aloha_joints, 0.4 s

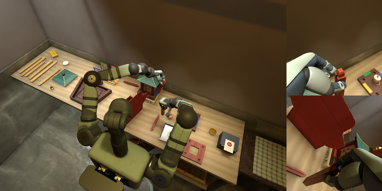R joints 147 2 8 105 -26 -16 -55, 511 -52 205, 13 -3 -99, 34 94 2, 6, tips 13 27 105, 13 54 105, 5 37 60, -8 34 53. L joints 136 22 62 85 37 -20 1, 585 1 371, -5 -59 -81, -100 3 4, 8, tips 12 -23 105, 13 -51 105, 5 -37 60, -8 -34 52. Torso joints 729. Base. Camera -165 -197 1204, 56 25 -79, 45 -89 3
[2.366, 0.392, 1.074, 1.478, 0.639, -0.341, 0.025, 0.10, 0.012, -0.023, 0.105, 0.013, -0.051, 0.105, 0.005, -0.037, 0.060, -0.008, -0.034, 0.052, 2.558, 0.027, 0.146, 1.839, -0.455, -0.274, -0.952, 0.07, 0.013, 0.027, 0.105, 0.013, 0.054, 0.105, 0.005, 0.037, 0.060, -0.008, 0.034, 0.053, 0.729, 0.000, 0.000, 0.000]

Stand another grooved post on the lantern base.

[2.366, 0.391, 1.074, 1.477, 0.639, -0.342, 0.025, 0.00, 0.013, -0.027, 0.104, 0.014, -0.047, 0.104, 0.005, -0.037, 0.060, -0.009, -0.034, 0.052, 2.599, 0.047, 0.115, 1.864, -0.346, -0.209, -0.751, 0.00, 0.013, 0.030, 0.103, 0.014, 0.050, 0.104, 0.005, 0.036, 0.060, -0.008, 0.034, 0.053, 0.729, 0.000, 0.000, 0.000]
